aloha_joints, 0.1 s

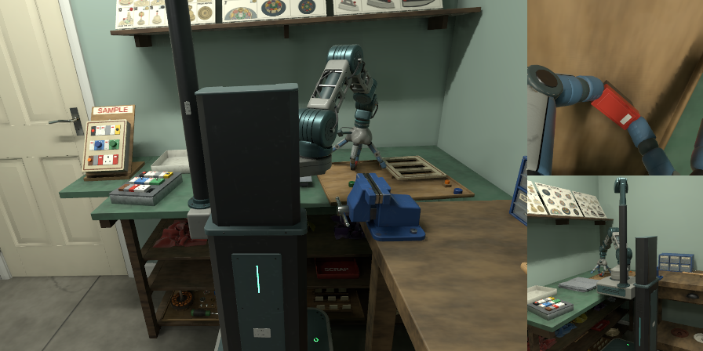R joints 74 -40 39 94 -11 47 -4, 479 -353 40, 5 13 -99, 93 -37 0, 39, tips 0 -28 157, 121 0 141, 0 30 157, -120 0 141. Torso joints 579. Base. Camera -894 -99 539, 92 10 -37, 8 -100 -6
[1.285, -0.691, 0.688, 1.648, -0.195, 0.827, -0.077, 0.24, 0.000, -0.028, 0.157, 0.121, 0.000, 0.141, 0.000, 0.030, 0.157, -0.120, 0.000, 0.141, 0.579, 0.000, 0.000, 0.000]

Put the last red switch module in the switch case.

[1.284, -0.689, 0.673, 1.649, -0.198, 0.840, -0.075, 0.15, 0.000, -0.008, 0.148, 0.114, 0.000, 0.146, 0.000, -0.001, 0.141, -0.113, 0.000, 0.146, 0.579, 0.000, 0.000, 0.000]
